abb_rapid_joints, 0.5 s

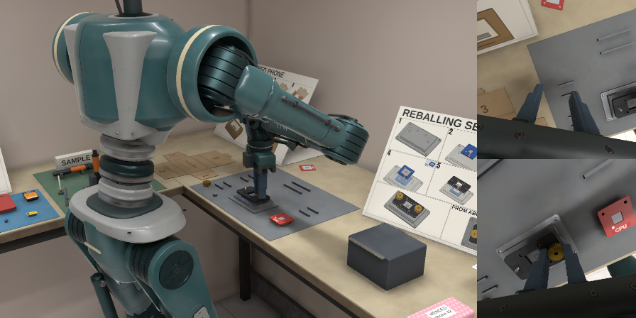R joints 55 27 -85 108 -122 90 110, 347 -57 45, -2 0 -100, -49 -87 1, 23. L joints 45 23 -45 94 -132 99 3, 501 115 115, 13 -13 -98, -69 -73 1, 40. Torso joints 477. Base. Camera -632 -934 638, 67 65 -35, 69 -72 -2
T_ROB_R: MoveAbsJ [55.1,26.5,-85.0,108.1,-121.5,89.5,109.9], vmax, fine, tool0;
T_ROB_R: g_MoveTo 22.8;
T_ROB_L: MoveAbsJ [44.5,23.3,-45.4,93.6,-132.4,98.6,2.6], vmax, fine, tool0;
T_ROB_L: g_MoveTo 40.3;
Set_torso [476.6];
Set_base [0.0,0.0,0.0];

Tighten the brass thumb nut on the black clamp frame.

T_ROB_R: MoveAbsJ [47.2,25.2,-76.4,107.7,-127.6,95.7,161.4], vmax, fine, tool0;
T_ROB_R: g_MoveTo 17.9;
T_ROB_L: MoveAbsJ [44.5,23.3,-45.5,93.5,-132.5,98.5,2.6], vmax, fine, tool0;
Set_torso [477.6];
Set_base [0.0,-0.1,0.0];
